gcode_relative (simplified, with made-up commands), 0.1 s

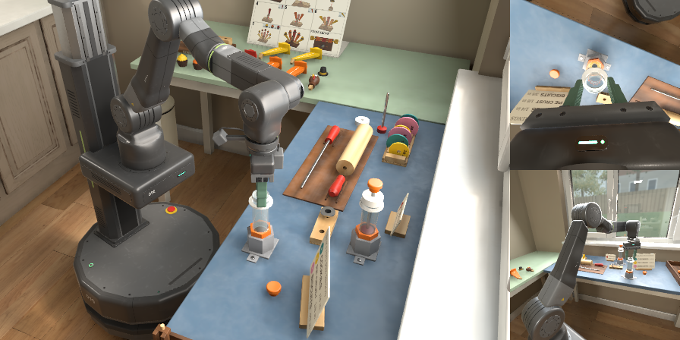R 659 -139 160, 0 0 -100, -65 76 0, 46. Camera 1196 -822 852, -51 63 -58, 78 63 0

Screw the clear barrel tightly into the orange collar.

G91 G1 X-0.5 Y-0.2 Z0.0 A0.0 B0.0 C12.2 S45.9
